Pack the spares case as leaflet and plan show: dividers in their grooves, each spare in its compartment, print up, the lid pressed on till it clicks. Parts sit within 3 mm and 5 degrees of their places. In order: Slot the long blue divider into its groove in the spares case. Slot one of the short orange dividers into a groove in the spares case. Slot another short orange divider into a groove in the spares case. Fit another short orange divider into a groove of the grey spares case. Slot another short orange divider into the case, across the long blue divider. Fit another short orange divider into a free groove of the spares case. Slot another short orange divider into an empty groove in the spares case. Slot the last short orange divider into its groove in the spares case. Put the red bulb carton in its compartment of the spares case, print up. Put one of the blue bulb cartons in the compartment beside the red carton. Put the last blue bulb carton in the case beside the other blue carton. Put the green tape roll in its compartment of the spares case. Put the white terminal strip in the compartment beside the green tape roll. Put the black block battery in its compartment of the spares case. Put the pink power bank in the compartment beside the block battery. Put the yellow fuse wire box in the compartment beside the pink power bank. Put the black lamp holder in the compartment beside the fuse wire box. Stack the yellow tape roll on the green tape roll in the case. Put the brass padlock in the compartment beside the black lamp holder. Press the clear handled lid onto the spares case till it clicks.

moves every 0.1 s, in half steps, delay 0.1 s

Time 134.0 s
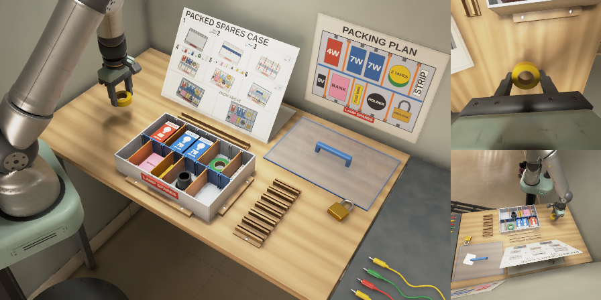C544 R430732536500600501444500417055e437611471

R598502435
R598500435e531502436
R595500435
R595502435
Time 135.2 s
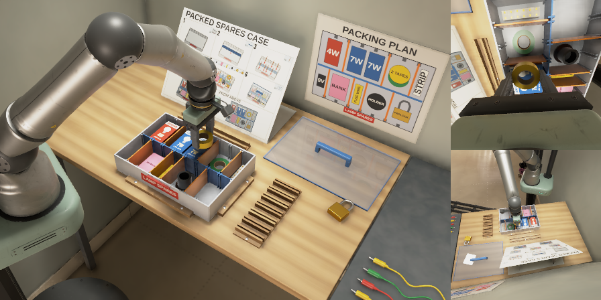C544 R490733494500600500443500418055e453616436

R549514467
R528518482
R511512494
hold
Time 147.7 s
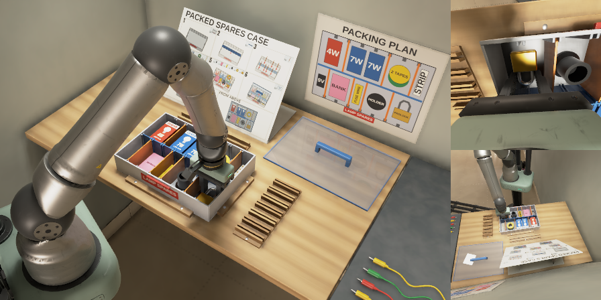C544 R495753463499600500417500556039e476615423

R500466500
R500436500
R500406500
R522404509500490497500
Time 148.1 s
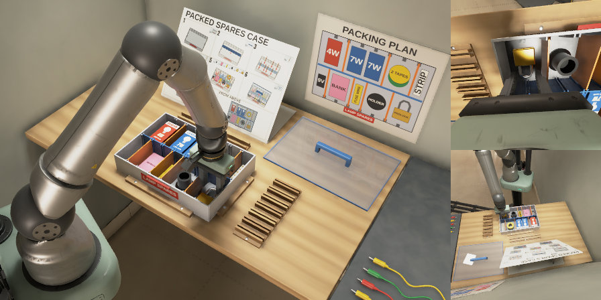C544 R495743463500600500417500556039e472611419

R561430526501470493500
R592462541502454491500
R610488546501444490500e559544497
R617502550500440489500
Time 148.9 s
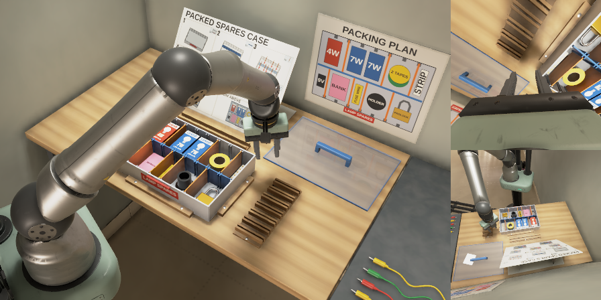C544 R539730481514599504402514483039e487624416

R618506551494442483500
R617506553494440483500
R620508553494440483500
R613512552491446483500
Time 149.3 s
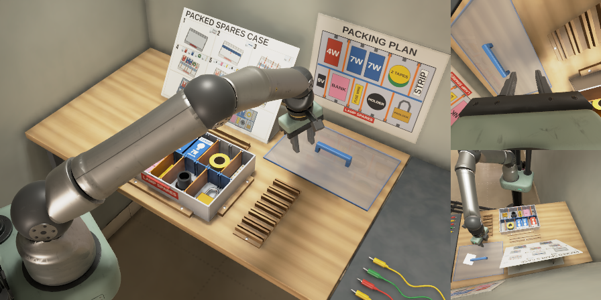C544 R561731491521598507418521446039e495638421

R600520545491452483500
R572528534494464486500
R539536517497480492500
R513528509
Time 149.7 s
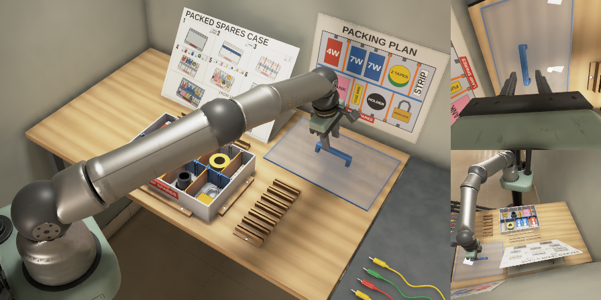C544 R580736499527596509441524423039e500660431

R503514506
hold
hold
hold
R507520501
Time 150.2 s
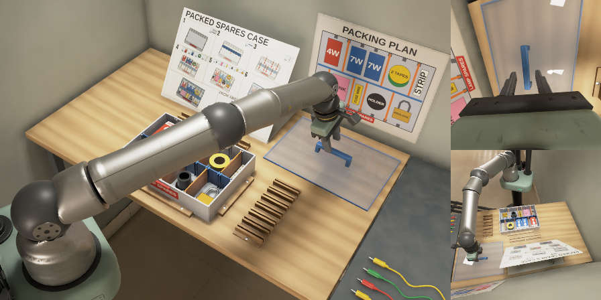C544 R581739499528596509443524422039e501664433

R511538502
R513544504
R511536502500500500487
R507524501
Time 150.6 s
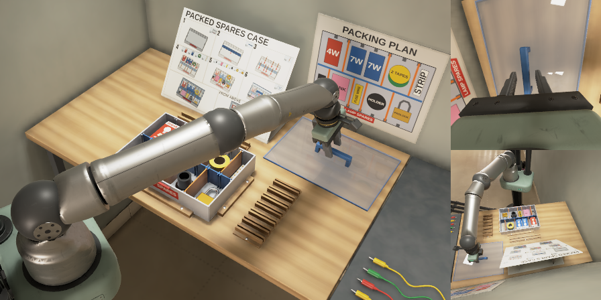C544 R583745500528596509443524422039e501670435

R501510501500500500469
R500500500
hold
hold
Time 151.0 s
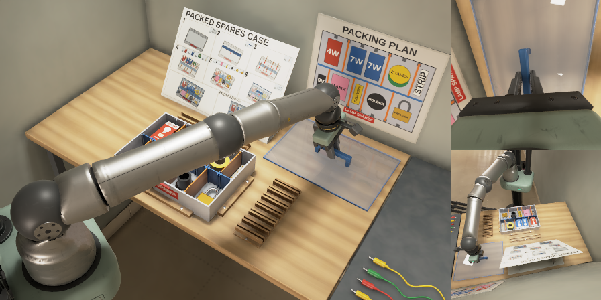C544 R584748500528596509443524422018e500674437

R501498501
R501484501
R500464500
R501438499
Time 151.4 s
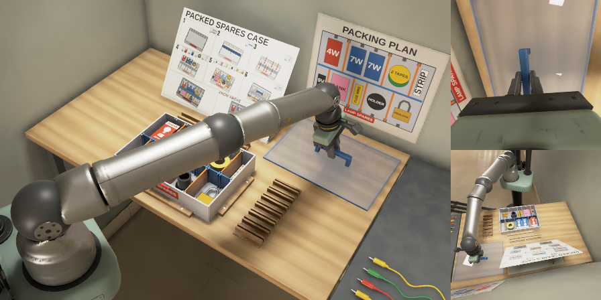C544 R584747500528596509442524422018e500672437

R500420494
R487420472e506418449
R473430443e508394415
R462458414
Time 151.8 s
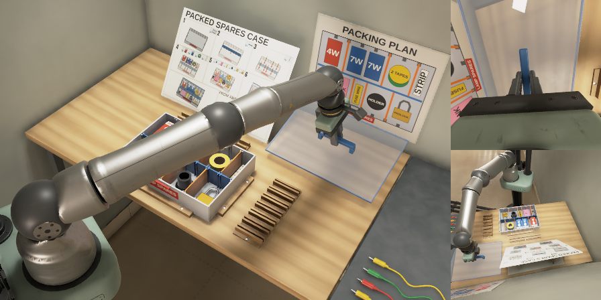C544 R583733498528596509442524422015e501662432

R450486400
R436498401
R421500414499498501500
R401500445
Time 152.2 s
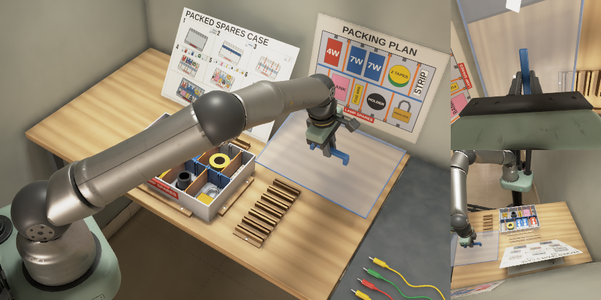C544 R572727478529595509443525422015e498638410

R387500472
R370504506e452440496
R356508536505500510500
R357516537
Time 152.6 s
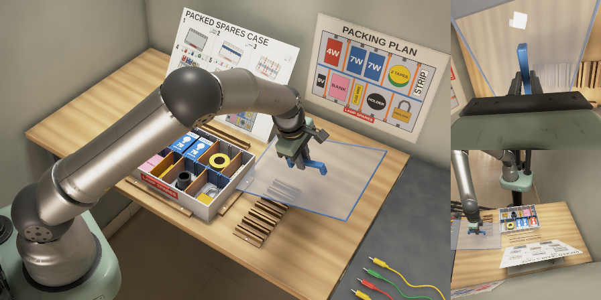C544 R549725470532594508445526420022e484618405

R358522533502500510500
R361524536
R364526533
R370522530
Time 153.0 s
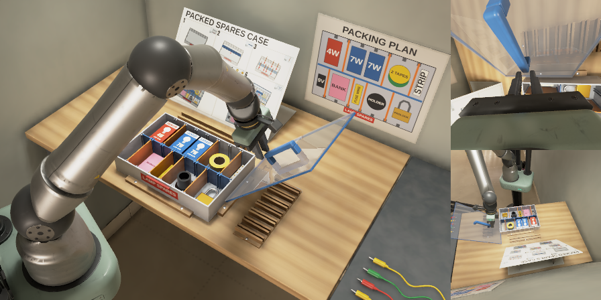C544 R525725476531595509446526420010e475610410

R387504529
R427502517500500503500
hold
hold
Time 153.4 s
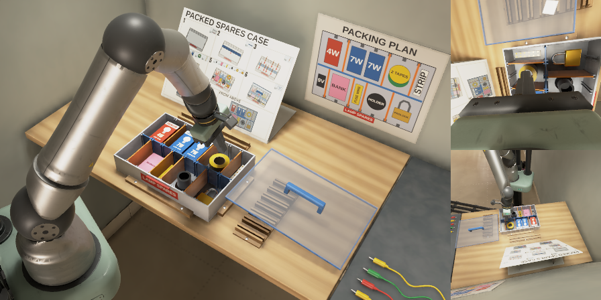C544 R501728482529595509445524420000e466606417

hold
R500500500
hold
hold
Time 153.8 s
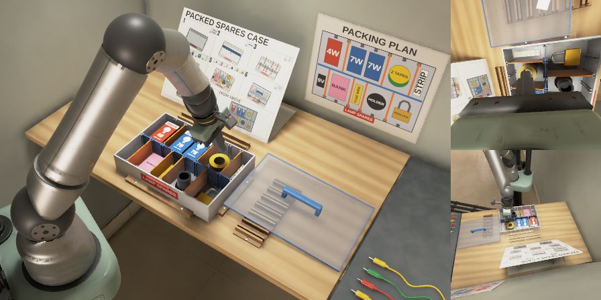C544 R502728482528596509444524420000e466606417

R515502492499500501510
R533502482499500504509
R555504469499498510500
R569506460498498514508
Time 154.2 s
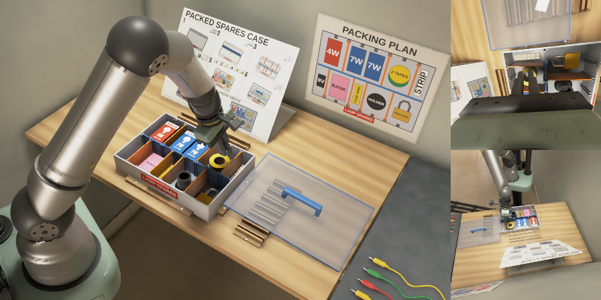C544 R506728479525596509444522420008e471608413

R584506452496498516500
R593506449498496517506
R595508446497496519500
R595508446497498519508
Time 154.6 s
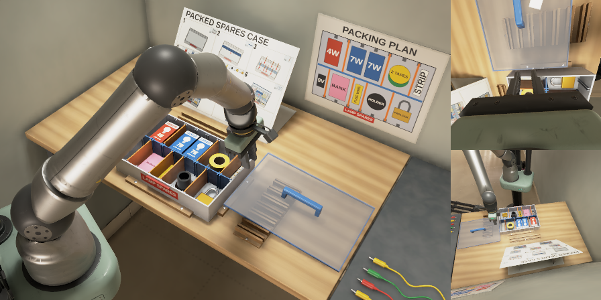C544 R525729468513599507444513418022e484617400

R594506448498498517500
R594508448496496516505e554566462
R583510454498496514500
R571514462498498511500
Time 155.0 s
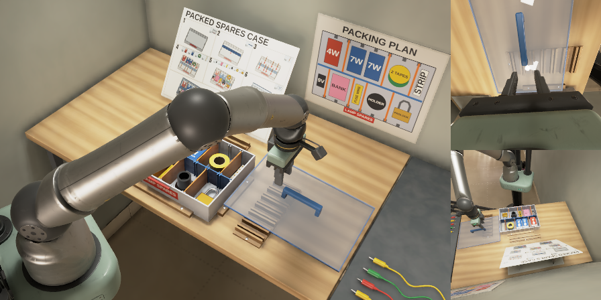C544 R546731456499600505445503417035e496631392

R546518474499500507500
R525522488499500504500
R510512495
R501504499
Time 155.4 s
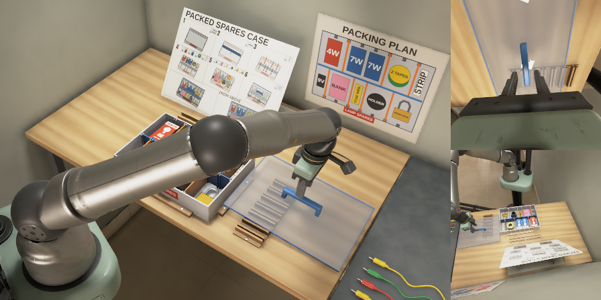C544 R555734451493600504445500417035e500638392

R500500500
hold
hold
hold
R499520501
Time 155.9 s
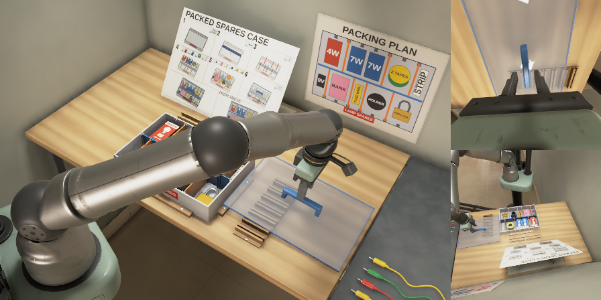C544 R555735451494600504445500417035e500638392

R497540503
R496548502500500503500
R496540502500500503488
R500524500500500500500
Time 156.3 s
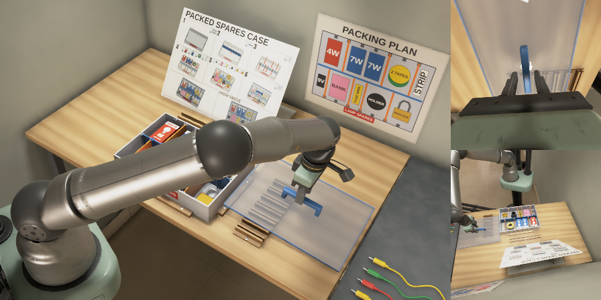C544 R554742452493600504445499416035e502642393

R500510500500500500470
hold
hold
hold
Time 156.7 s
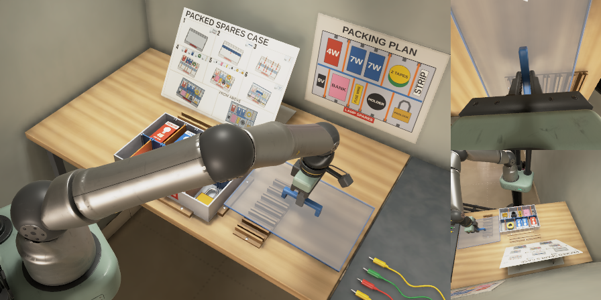C544 R554745452492600504445499416015e503643393

R500500500
R500488500
R500474500
R500454500
R494438503
R471430514500500497500
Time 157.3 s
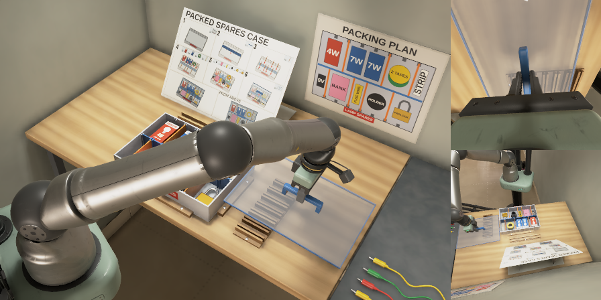C544 R554740452492600504445499416015e501640393

R440436527
R413462539499500499500e464446507
R399488545499500499500e467454516
R393498549499500499500e466456526
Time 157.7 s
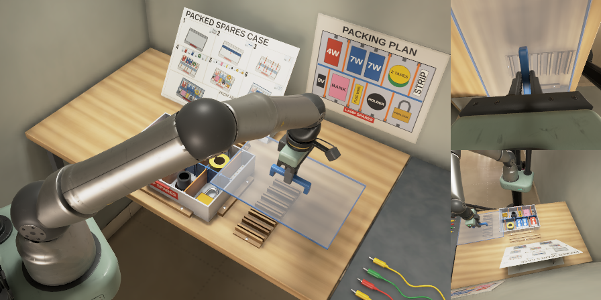C544 R542728457494600503445500417015e494628393

R392498547499500499500e466460531
R392500547499500499500e466464534
R393500549497500497500e465466538
R393498549
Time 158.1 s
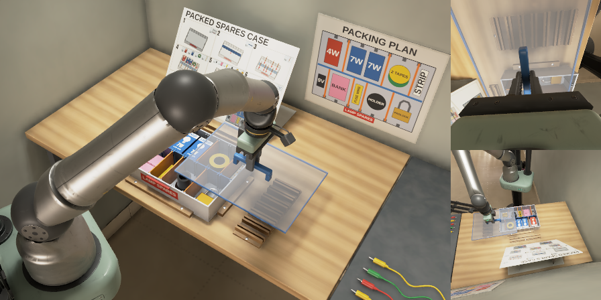C544 R518728468496600502444500417015e486619400

R393498549499500499500
R393500549500500497500
R394500547500500497500
R404502542499500499500
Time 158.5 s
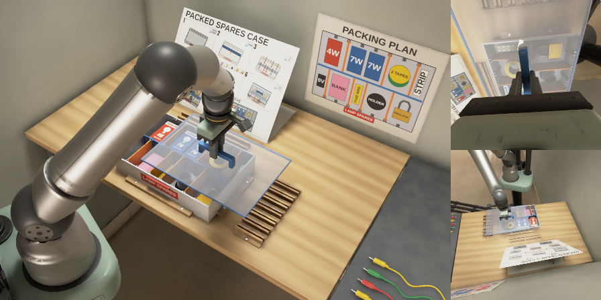C544 R495728479499600501444500417015e478613410

R418504536499500499500
R444512525499500499500
R469516513
R487512505
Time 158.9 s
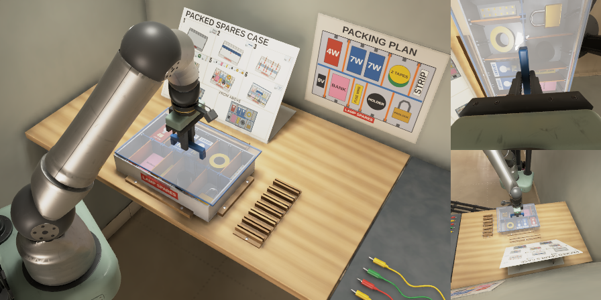C544 R477730487500600500444500417015e472611420

hold
hold
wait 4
R501498499
hold
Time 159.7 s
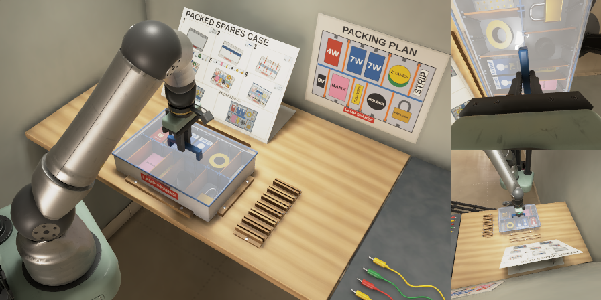C544 R475731488500600500444500417015e472611421

hold
hold
R500504500
R499508501
R497510500
